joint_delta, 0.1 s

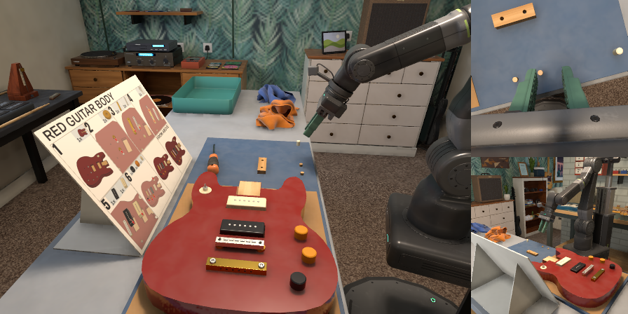R joints -7 2 116 -1 35 3, 430 -22 122, 47 5 -88, 9 -100 -1, 29. Torso joints 337. Camera 307 824 471, 34 -82 -47, -92 -39 0

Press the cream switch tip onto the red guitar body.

R586531482500487490500
